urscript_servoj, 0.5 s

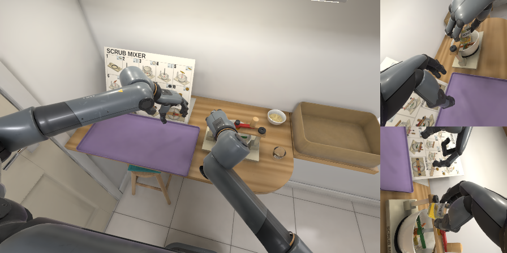R joints 7 13 -46 107 -29 -56 11, 547 -14 169, 54 -28 -80, 72 64 26, 38, tips 17 18 124, 26 72 124, 6 73 125, -13 42 57. L joints 34 64 -49 112 65 -48 4, 561 166 170, -2 0 -100, -68 73 1, 62, tips 16 -7 123, 27 -86 125, 6 -86 125, -13 -40 66. Torso joints 803. Base. Head 11 53. Camera 124 15 710, 59 12 -80, 20 -98 0
servoj([0.1204, 0.2235, -0.8102, 1.8672, -0.5079, -0.9804, 0.1977]) # right
rq_move(153) # right
set_thumb([0.017, 0.018, 0.124]) # right
set_index([0.026, 0.072, 0.124]) # right
set_middle([0.006, 0.073, 0.125]) # right
set_ring([-0.013, 0.042, 0.057]) # right
servoj([0.6004, 1.1091, -0.8600, 1.9570, 1.1323, -0.8442, 0.0699]) # left
rq_move(90) # left
set_thumb([0.016, -0.007, 0.123]) # left
set_index([0.027, -0.086, 0.125]) # left
set_middle([0.006, -0.086, 0.125]) # left
set_ring([-0.013, -0.040, 0.066]) # left
set_torso([0.803])
set_base([0.000, 0.000, 0.0000])
set_head([0.2001, 0.9198])

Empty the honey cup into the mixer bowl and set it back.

servoj([0.1226, 0.2272, -0.8084, 1.8697, -0.4993, -0.9793, 0.1936]) # right
rq_move(191) # right
set_thumb([0.018, 0.031, 0.121]) # right
set_index([0.025, 0.066, 0.123]) # right
set_middle([0.006, 0.066, 0.123]) # right
set_ring([-0.013, 0.041, 0.057]) # right
servoj([0.6002, 1.1101, -0.8595, 1.9580, 1.1327, -0.8440, 0.0700]) # left
rq_move(89) # left
set_ring([-0.013, -0.041, 0.066]) # left
set_base([0.000, 0.000, -0.0002])
set_head([0.1972, 0.9190])
